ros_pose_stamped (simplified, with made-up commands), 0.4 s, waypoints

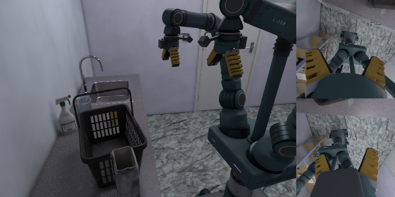R 422 -199 547, 4 1 -100, 5 -100 -1, 81. L 370 132 612, 0 0 -100, 0 -100 0, 87. Camera 743 654 839, -21 -86 -47, -97 25 -3
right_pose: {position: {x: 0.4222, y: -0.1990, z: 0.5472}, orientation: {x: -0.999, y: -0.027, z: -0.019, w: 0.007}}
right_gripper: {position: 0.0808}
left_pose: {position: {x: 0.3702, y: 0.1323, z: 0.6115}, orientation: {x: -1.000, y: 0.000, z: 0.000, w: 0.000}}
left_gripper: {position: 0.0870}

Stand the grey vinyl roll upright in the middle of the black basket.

right_pose: {position: {x: 0.4799, y: -0.1128, z: 0.5320}, orientation: {x: -0.976, y: -0.179, z: -0.114, w: 0.049}}
right_gripper: {position: 0.0341}
left_pose: {position: {x: 0.3705, y: 0.1326, z: 0.6115}, orientation: {x: -1.000, y: 0.000, z: 0.000, w: 0.000}}
